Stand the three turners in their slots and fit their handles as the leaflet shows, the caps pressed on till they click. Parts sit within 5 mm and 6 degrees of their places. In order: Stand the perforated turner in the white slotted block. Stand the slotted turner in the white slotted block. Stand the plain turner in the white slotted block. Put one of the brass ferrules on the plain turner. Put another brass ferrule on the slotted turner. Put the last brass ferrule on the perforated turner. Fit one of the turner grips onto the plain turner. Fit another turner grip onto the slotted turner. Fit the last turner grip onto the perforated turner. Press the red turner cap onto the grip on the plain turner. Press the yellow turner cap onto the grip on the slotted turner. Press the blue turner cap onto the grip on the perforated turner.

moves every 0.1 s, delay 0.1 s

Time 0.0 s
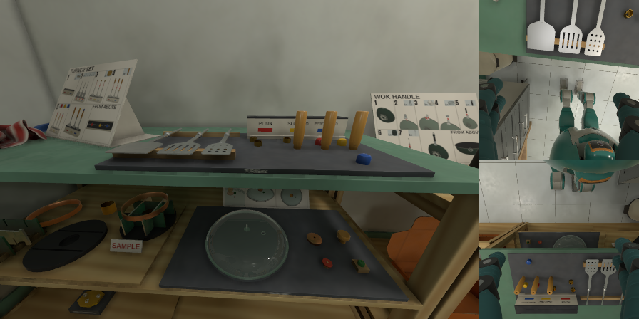C521 R523444275499600501400499499126t500425646i512574647m488574647e594412276 L454455323500600500600500501126t500575645i512426647m488426647e399418278

hold
B501501495
B505503483
B510506467
B514508451
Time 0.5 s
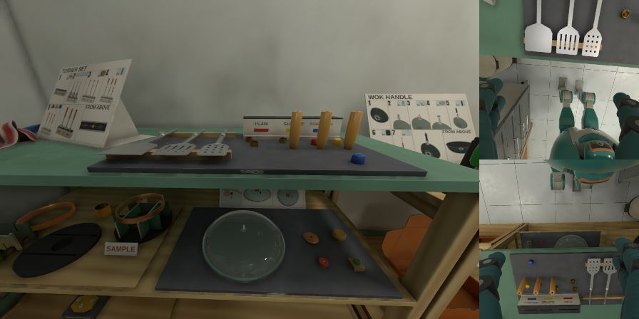C520 R523444275499600501400499499126t500425646i512574647m488574647e594412277 L454455323500600500600500501126t500575645i512426647m488426647e399418278

B517510440
B519511434
B520511433
B519511436
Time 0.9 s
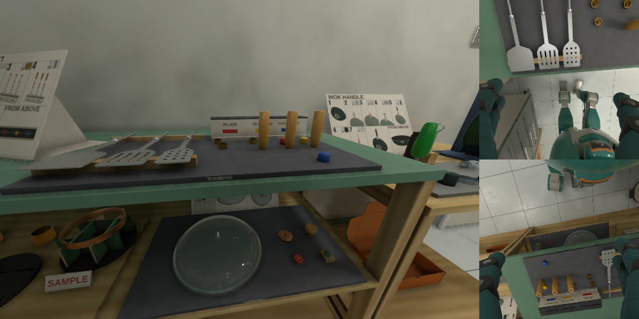C521 R523444275499600501400499499126t500425646i512574647m488574647e592412278 L454455323500600500600500501126t500575645i512426647m488426647e398418274

B516510444
B512507456
B508504471
B504502487
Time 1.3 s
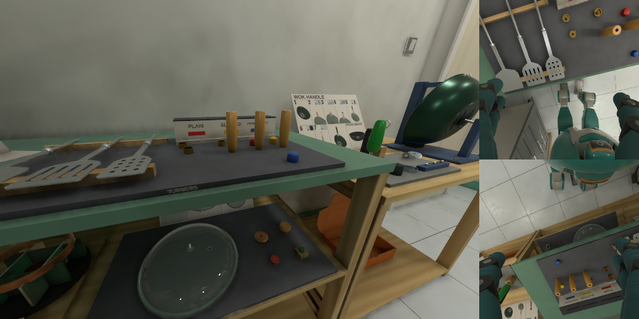C521 R523444275499600501400499499126t500425646i512574647m488574647e594412276 L454455323500600500600500501126t500575645i512426647m488426647e399418278

hold
hold
hold
hold
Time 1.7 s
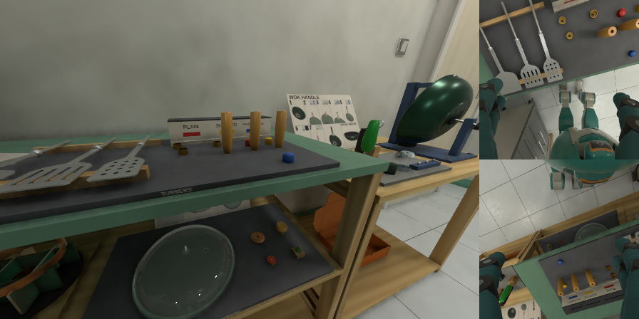C521 R523444275499600501400499499126t500425646i512574647m488574647e594412276 L454455323500600500600500501126t500575645i512426647m488426647e399418278

hold
R508501502 L498509501500499500500t500492500i500508500m500508500
R519502504 L496520502500497500500t500488500i500512500m500512500
R532504507 L494532503500495501500t500489500i500511500m500511500
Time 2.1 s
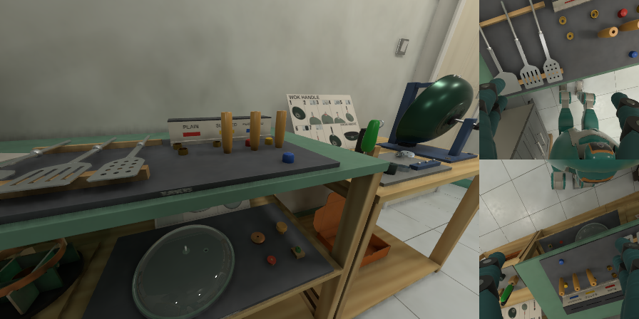C521 R526445276499600501400499499126t500425646i512574647m488574647e597414275 L453459323500600500600500503117t500568646i512434647m488434647e397420278

R541506509 L492541504500493501500t500492500i500511500m500511500
R546506510 L491547505499493501500t500493500i500511500m500511500e489514502
R547506510500500499500 L490549505500493501500t500494500i500511500m500511500
R548506510 L491549505500492501500t500494500i500511500m500511500
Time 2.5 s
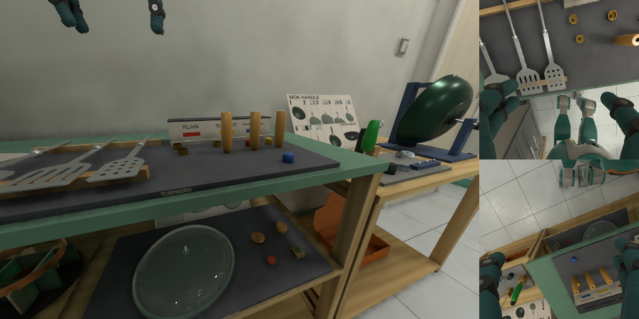C521 R543447280499600501400499499126t500425646i512574647m488574647e608421271 L450476325498600499599502512096t500559646i512446647m488446647e394425279

R548506510499500499500e529516470 L490549505500492501500t500493500i500511500m500511500
R545506510e524508465 L491547505500493501500t500493500i500511500m500511500
R541505509e519504465 L491545504500493501500t500492500i500511500m500511500
R533504507e513502471 L491545504500493501500t500491500i500512500m500512500
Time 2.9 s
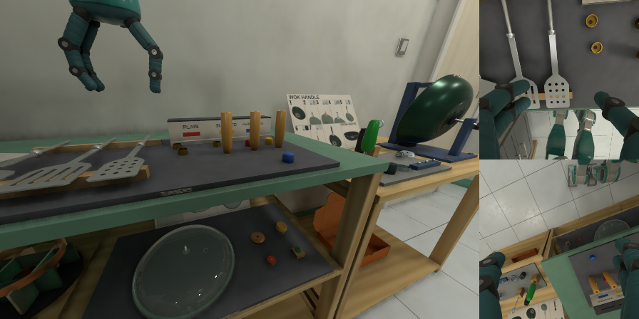C521 R565450285499600500400499499126t500425646i512574647m488574647e623428254 L445500327497600499597504525072t500549646i512461647m488461647e390433281

R522504505e508503483 L491544504500493501500t500491500i500512500m500512500
R510502503e503502493 L494530503500495501500t500491500i500512500m500512500
L498512502t500490500i500511500m500511500
Lt500489500i500506500m500506500
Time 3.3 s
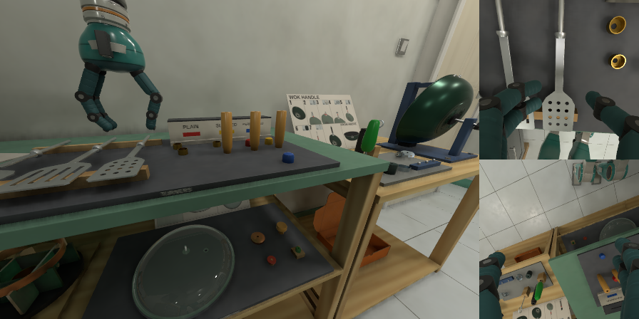C521 R571450287500600500400500499126t500425646i512574647m488574647e625429249 L443512329495600498595505531046t500538646i512475647m488475647e389438283

Lt500488499i500504499m500504499
Lt500491499
Lt500494498i500507498m500507498
Lt500486495i500514496m500514496
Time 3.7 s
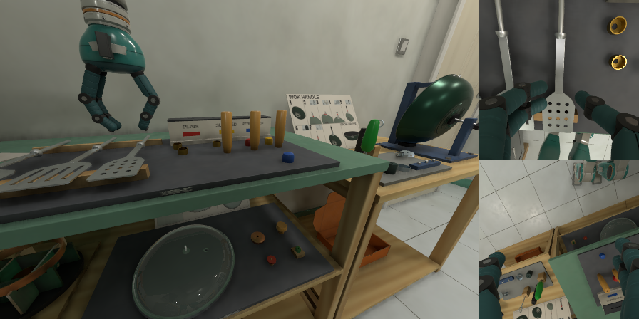C521 R571450287500600500400500499126t500425646i512574647m488574647e625429250 L443512329495600499595505531029t500526645i512480646m488480646e389438283

Lt500499500i500500501m500500501
Lt500491498i500504499m500504499
L499504500t500503502i500495502m500495502
L498509500500499500500t500502502i500495501m500495501
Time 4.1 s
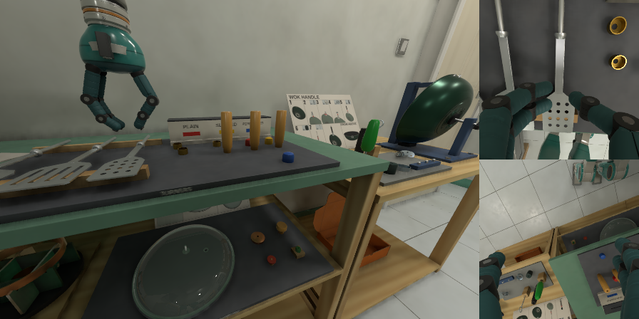C521 R571450287500600500400500499126t500425646i512574647m488574647e625429250 L443513329495600499595505531016t500518643i512485645m488485645e389438283

L498511500500498500500
L499509500
L499506500500499500500
Le502498501
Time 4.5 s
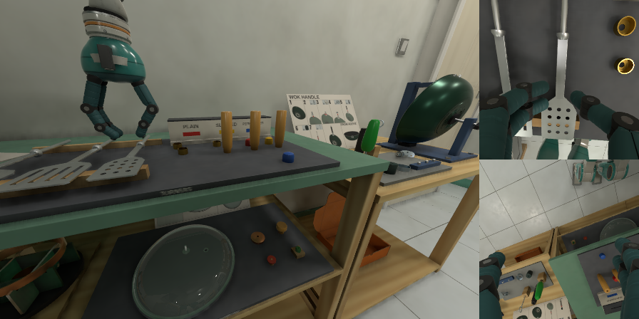C521 R571450287500600500400500499126t500425646i512574647m488574647e625429250 L442516329495600498594505533025t500522645i512480646m488480646e389439284

hold
hold
L500501500
hold
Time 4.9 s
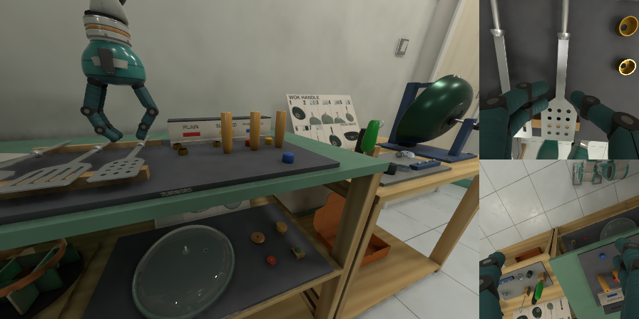C521 R571451286500600500400500499126t500425646i512574647m488574647e625429249 L442517329495600498594505533025t500522645i512480646m488480646e389439284

L500501501
L499506503
L499512505
L498520505
L499525504
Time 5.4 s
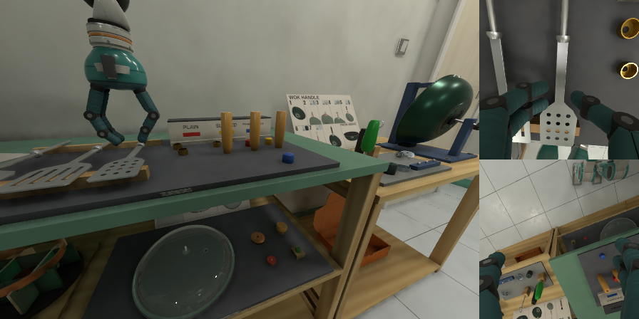C521 R571451286500600500400500499126t500425646i512574647m488574647e625429249 L442520330495600498594505533025t500522645i512480646m488480646e390440285

L500522502
L500515501
L500509500
L500505500
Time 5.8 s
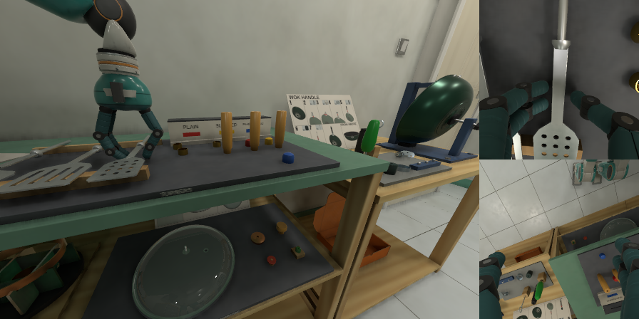C521 R571451286500600500400500499126t500425646i512574647m488574647e625429249 L442529331495600498594505533025t500522645i512480646m488480646e391445287

hold
hold
L499497499
L499492498t500502501
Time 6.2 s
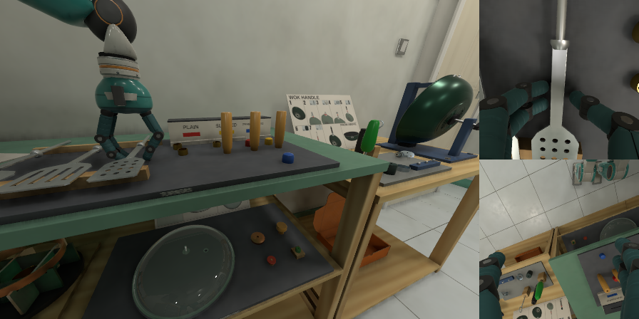C521 R571451286500600500400500499126t500425646i512574647m488574647e625429249 L442529331495600498594505533025t500522645i512480646m488480646e390445287

L500491499
Lt500501500
Lt500500499
Lt500499499
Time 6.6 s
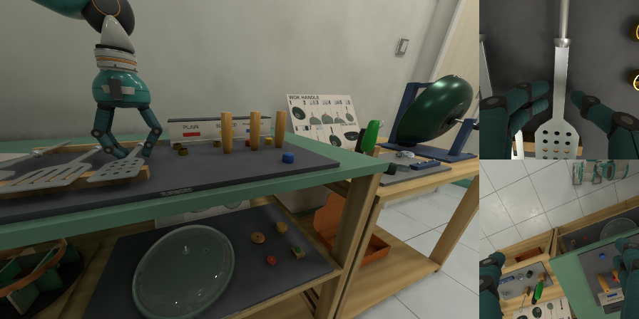C521 R571451286500600500400500499126t500425646i512574647m488574647e625429249 L442527331495600498594505533025t500522645i512480646m488480646e390444287

Lt500499500
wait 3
L500500501t500496500i500503500m500503500
Lt500495500i500504500m500504500
Lt500495500i500504500m500504500
Lt500495500i500504500m500504500
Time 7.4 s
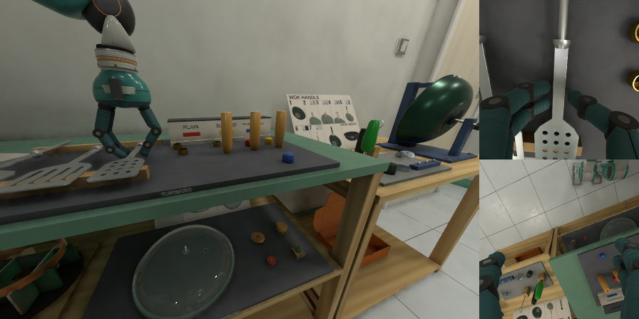C521 R571451286500600500400500499126t500425646i512574647m488574647e625429249 L442527331495600498594505533018t500518645i512482646m488482646e390444287

Lt500495500i500504500m500504500
Lt500495500i500504500m500504500
Lt500501500i500504500m500504500
Lt500496498i500503499m500503499
Lt500489495i500507497m500507497
L500500500t500482492i500511495m500511495
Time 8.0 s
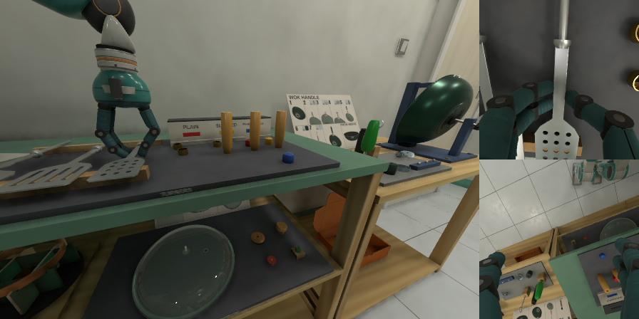C521 R571451286500600500400500499126t500425646i512574647m488574647e625429249 L442527331495600498594505533009t500513645i512487646m488487646e390444287

Lt500482492i500512495m500512495
Li500513495m500513495
Lt500483492
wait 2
L500489500
L501478502501500501500e501488496
R500500500 L508468510505501503500e508482499
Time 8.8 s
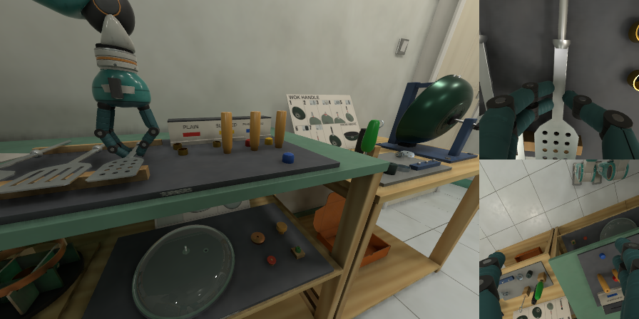C521 R571451287500600500400500499126t500425646i512574647m488574647e625429249 L441525331495600498594505533008t500512645i512487646m488487646e390443286

L515464519509501505500
L521463528513501506500
L524466532515501507500
L525468534516501507500
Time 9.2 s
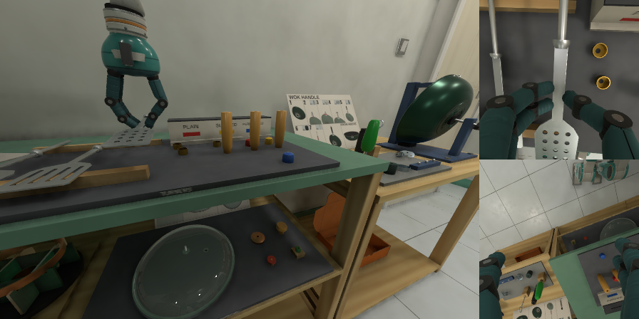C521 R571450287500600500400500499126t500425646i512574647m488574647e625429250 L448509341488598514594507533008t500512645i512487646m488487646e399434289

L526469535517502507500
L527471536517502508500e536486511
L528474537517501508500e539488511
L529478538517501507500e540493511
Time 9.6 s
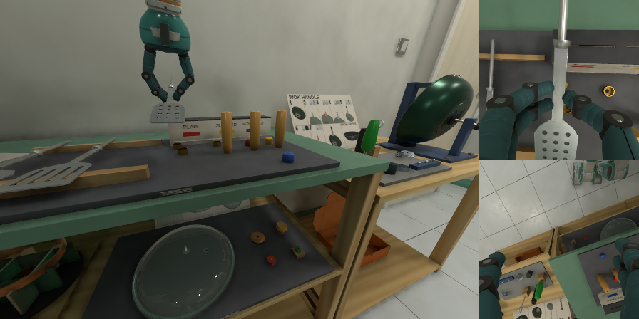C521 R571450287500600500400500499126t500425646i512574647m488574647e625429250 L459496357477590537594510533008t500512645i512487646m488487646e414429294

L530481539517502507500e541497511
L531484540517502508500e543502511
L532486540517502508500e544505509
L534489539517502507500e547509508
